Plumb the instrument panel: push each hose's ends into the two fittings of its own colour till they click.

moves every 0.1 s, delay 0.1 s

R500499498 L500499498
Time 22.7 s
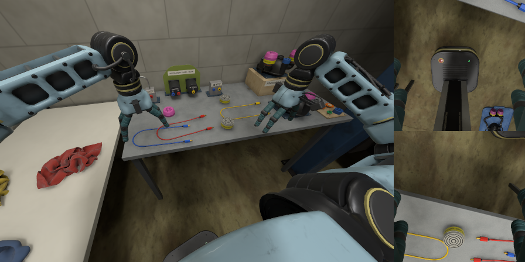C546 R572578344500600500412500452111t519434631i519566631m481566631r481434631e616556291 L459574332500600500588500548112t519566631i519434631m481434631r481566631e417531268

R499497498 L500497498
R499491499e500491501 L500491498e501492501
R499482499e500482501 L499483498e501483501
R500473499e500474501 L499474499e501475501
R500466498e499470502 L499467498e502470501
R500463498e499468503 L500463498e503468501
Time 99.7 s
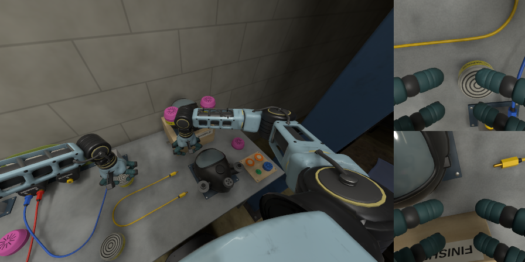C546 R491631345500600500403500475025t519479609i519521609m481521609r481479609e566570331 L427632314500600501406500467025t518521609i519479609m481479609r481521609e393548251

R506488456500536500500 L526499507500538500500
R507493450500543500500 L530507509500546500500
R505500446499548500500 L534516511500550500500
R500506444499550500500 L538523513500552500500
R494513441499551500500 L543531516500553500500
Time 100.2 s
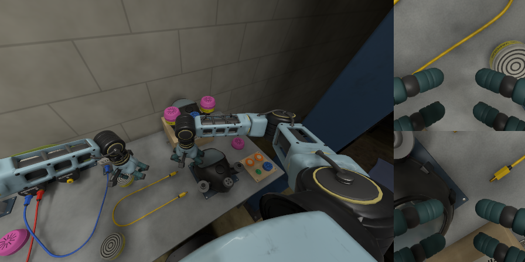C546 R492629327500600501405500530025t519479609i519521609m481521609r481479609e569573330 L438635318500600500403500525025t518521609i519479609m481479609r481521609e399551258

R489519440499550500500e481523495 L547536518501553500500
R485526442499548500500 L549541519501550500500
R483530447500544500500 L547543519501546500500
R484532457500534500500 L540542516501536500500
R487532467500524501500 L530539512501526500500
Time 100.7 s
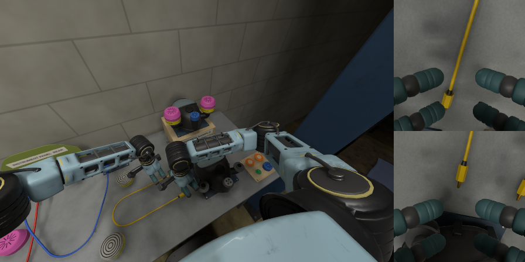C546 R487639305501600500440500580025t519479609i519521609m481521609r481479609e560584326 L456651326500600499439501579025t518521609i519479609m481479609r481521609e416563270

R491528479500514501500 L519532507
R495523488 L511524503501507500500
R497514494 L505514501
R499507497
L500502499
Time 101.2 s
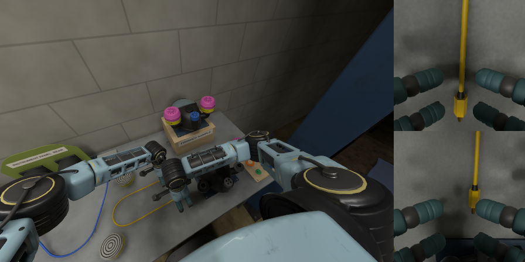C546 R485648300500600500451500587025t519479609i519521609m481521609r481479609e557589323 L461660328500600499450501587025t518521609i519479609m481479609r481521609e424569272

hold
hold
L499504500501501500500
L499510501501502500500
L499516501
L500520501
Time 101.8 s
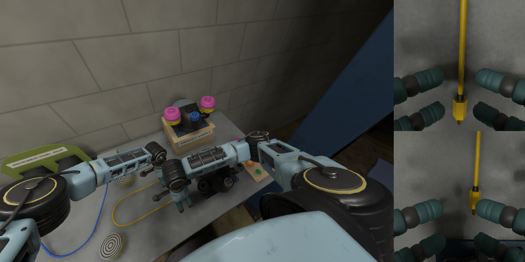C546 R485648300500600500451500587025t519479609i519521609m481521609r481479609e557589323 L461662328500600500451500587025t518521609i519479609m481479609r481521609e425571272

L500518500
L500514499
L499508499
L500504499
hold
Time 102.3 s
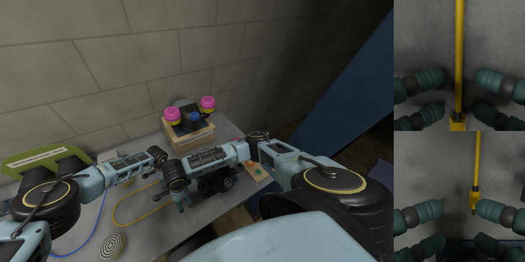C546 R485648300500600500451500587025t519479609i519521609m481521609r481479609e557589323 L461668329500600500452500588025t518520609i519480609m481479609r481521609e427574271

hold
hold
Lt500495500i500505500m500505500r500495500
hold
hold
Lt500496501i500504501m500504501r500496501
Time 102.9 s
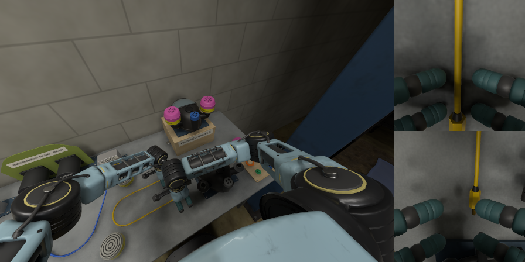C546 R485648300500600500451500587025t519479609i519521609m481521609r481479609e557589324 L461668329500600500452500588017t518516608i519483608m481483608r481517608e428574272

Lt500496501i500504501m500504501r500496501
Lt500496501i500504501m500504501r500496501
Lt500495500i500504500m500504500r500495500
Lt500495500i500505500m500505500r500495500
Lt500495500r500495500
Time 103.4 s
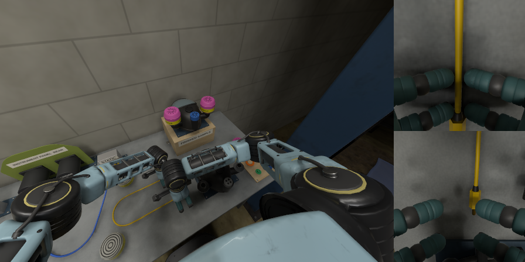C546 R485648300500600500451500587025t519479609i519521609m481521609r481479609e557589324 L461668329500600500452500588005t518510609i519489608m481488609r481511609e427574272

Lt500496501i500504501m500499501r500501501
Lt501500500i500501500m500501500r500499500
Lt500492493i500513490m500513490r500487490
Lt500485485i500522477m500523477r500477477
Lt500481479i500526467m500526467r500474467
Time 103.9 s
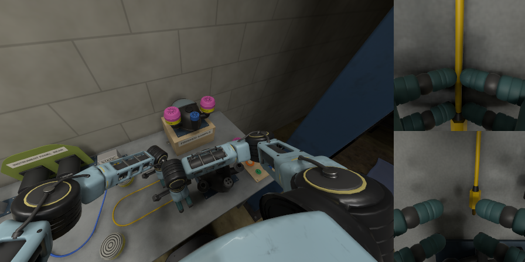C546 R485648300500600500451500587025t519479609i519521609m481521609r481479609e557589324 L461668329500600500452500588000t519507608i519491609m481490608r481509609e428574272

L500500498t500482481i500525468m500525468
L500494498i500524470m500525469r500475469
L499487499
L497474503t500485484i500522474m500523473r500477473
R497502499 L496464508t500486487i500520479m500521478r500479478
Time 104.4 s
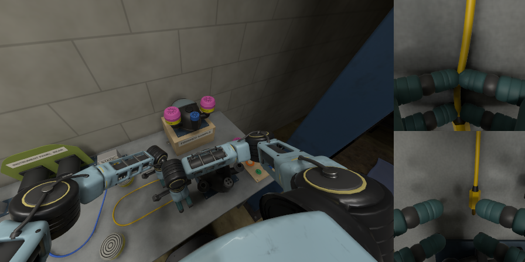C546 R485648300500600500451500587025t519479609i519521609m481521609r481479609e557589323 L461666329500600500452500588000t519506607i519493607m481491608r481508608e426572271

R487510501 L492458514t500489491i500517484m500518483r500482483
R477520502 L489457520t500491493i500514488m500515487r500485487
R474527503 L488464521t500492494i500513489m500514488r500486488
R477529503 L489472520
R485525502 L492480516t500489491i500516485m500517484r500483484
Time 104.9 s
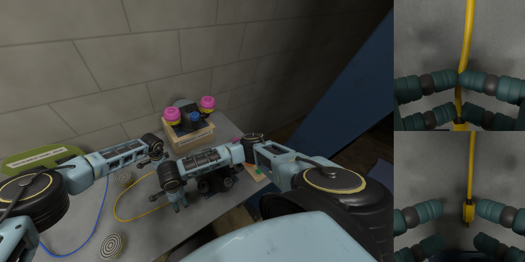C546 R479654301501600500451500587025t519479609i519521609m481521609r481479609e551592321 L457651336500600500452500588000t519507607i519493608m481491608r481508609e425566273

R492519500 L494487511t500488489i500518482m500520481r500480481
R497512499 L497492506t500490492i500515486m500517485r500483485
L498496502t500491494i500513489m500515488r500485488
hold
hold
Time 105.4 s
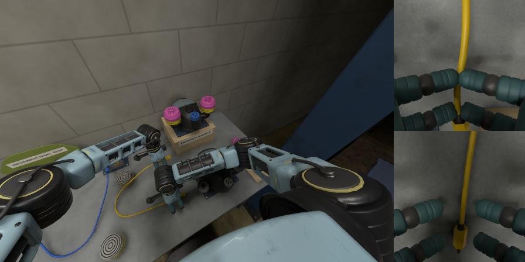C546 R475660302500600500451500587025t519479609i519521609m481521609r481479609e549594320 L455647340500600500452500588000t519506608i519492608m481491609r481508609e426565274

Lt500491493r500485487
Li500514488
R500500499500501500500
R499504501500505500500
R499508502500508500500
R499515503500508500500
R499519502
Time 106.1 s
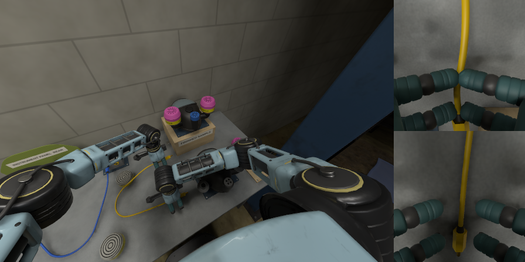C546 R475662302500600500455500589025t519479609i519521609m481521609r481479609e548595319 L455647340500600500452500588000t519506608i519492608m481491609r481508609e426565274

R500518500
R500514500
R500509499
Re499499501
hold
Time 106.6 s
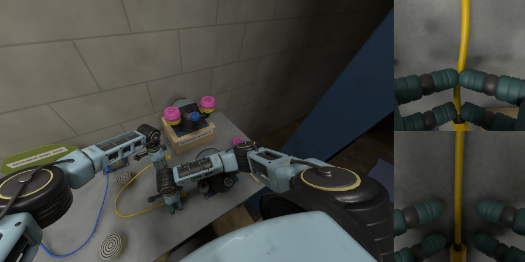C546 R475668303500600500458500591025t519480609i519521609m481521609r481479609e548597318 L455647340500600500452500588000t519506608i519492608m481491609r481508609e426565274

hold
hold
hold
Rt500505500i500495500m500495500r500505500
hold
hold
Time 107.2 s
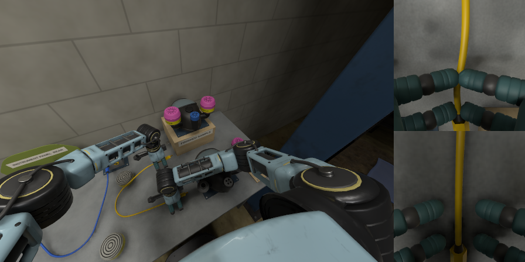C546 R475668303500600500458500591020t519482609i519519609m481519609r481481609e548596318 L455647340500600500452500588000t519506608i519492608m481491609r481508609e426565274

Rt500504501i500496501m500496501r500504501
Rt500504501i500496501m500496501r500504501
Rt500504501i500496501m500496501r500504501
Rt500505500i500495500m500495500r500505500
Rt500505500i500495500m500495500r500505500
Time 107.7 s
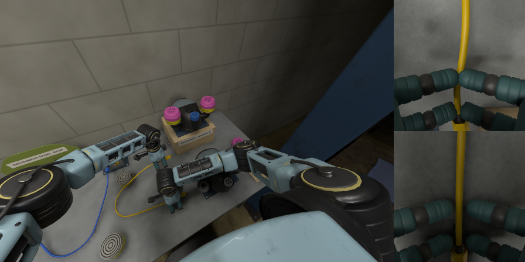C546 R475668303500600500458500591008t519489609i519513609m481513609r481487609e548596318 L455647340500600500452500588000t519506608i519492608m481491609r481508609e426565274

Rt500505500i500495500m500495500r500505500
Rt500505500i500495500m500495500r500505500
Rt500505500i500495500m500501500r500499500
Rt500505496i500493495m500493495r500507495
Rt500512488i500481482m500481482r500519482
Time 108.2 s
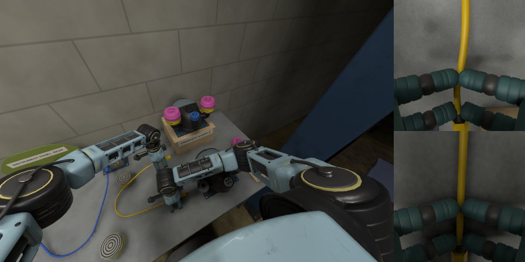C546 R475668303500600500458500591000t519493610i519510610m481510610r481490610e548596318 L455647340500600500452500588000t519506608i519492608m481491609r481508609e426565274

Rt500518480i500475469m500474470r500526470
R500498499t500519478i500474466m500474466r500526466
R500492499i500475467m500474467
R500484499t500517482i500476471m500475470r500525470
R500476499t500515485i500478476m500477474r500523474
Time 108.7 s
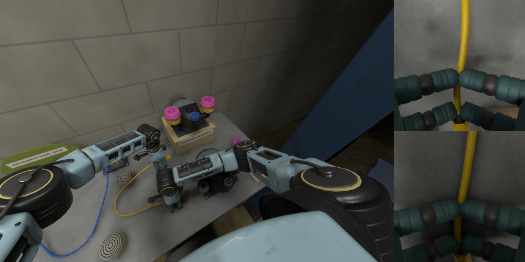C546 R475667303500600500458500591000t519494608i519507608m481508608r481492608e548596318 L455647340500600500452500588000t519506608i519492608m481491609r481508609e426565274

R500474500t500513488i500480480m500479479r500520479
R500478499t500511491i500483485m500482484r500518484
R501484499t500509493i500486489m500485488r500515488
Rr500515487
Ri500486488
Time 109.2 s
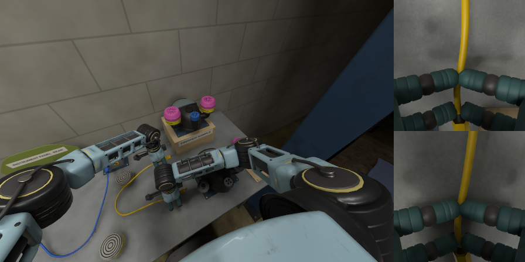C546 R475659303500600500458500591000t519494608i519508608m481509609r481491609e549594320 L455647340500600500452500588000t519506608i519492608m481491609r481508609e426565274

Rm500484486
hold
hold
R500491499 L500493499
R501480500 L499484498
R504464502 L496471495
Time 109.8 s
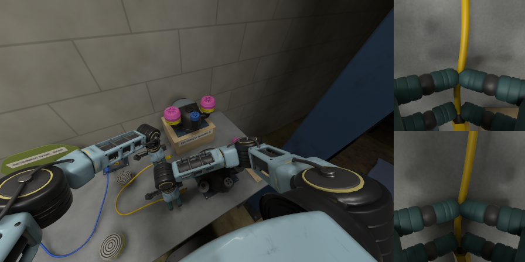C546 R475657303500600500458500591000t519494608i519508608m481509609r481491609e549593321 L455646340500600500452500588000t519506608i519492608m481491609r481508609e426564274

R509452506e509481513 L493461491e479473497
R516441512500499500500t500510492i500484487m500483485r500517485e516475517 L487453485500499500500
R524436518500495500500t500512489i500482483m500480481r500519481 L480449478500496500500t500489491i500516485m500518484r500482484
R531435525500486500500t500514487i500480479m500478477r500521477 L474448472500487500500t500488488i500519481m500520480r500480480
R536437530500475499500t500515485i500478476m500477474r500523474 L470449466499476500500t500486487i500521478m500522477r500478477
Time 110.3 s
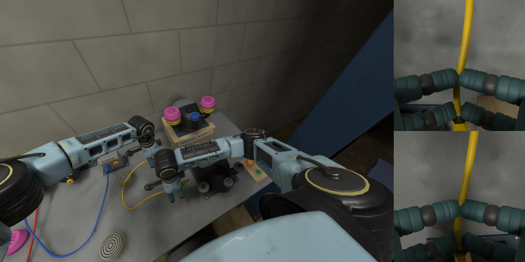C546 R480637307499600500456500590000t519494608i519507608m481509609r481492609e556584327 L451630335500600501450499586000t519506608i519492608m481491609r481508609e413551269

R538442535500464499500t500517483i500477472m500475470r500524470 L468453461499465500500t500484484i500522474m500524473r500477473
R537447537500456499500t500518480i500476468m500474466r500525466 L469457459499457500500t500483482i500524471m500525469r500475469
R530453535500450499500 L474463459499452499500t500483481i500524469m500525468r500475467
R522460532500447499500 L480469462499449499500
R511467528500445499500i500476469m500475467 L488475466499448499500
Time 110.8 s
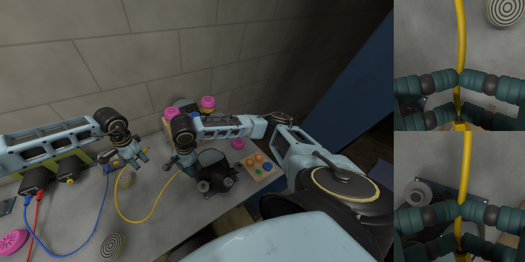C546 R494615321499600500417499555000t519494608i519507608m481508609r481492609e570571330 L440613321500600502414499551000t519506608i519493608m481491608r481508609e398540256

R502473525501445499500 L493479470499448500500
R495479521501446500500 L497484473499449500500
R490484518500449500500 L498488475499451499500e492487484
R488489516500455500500 L495492476499456499500
R489493514500462500500e487491505 L492494478499463499500
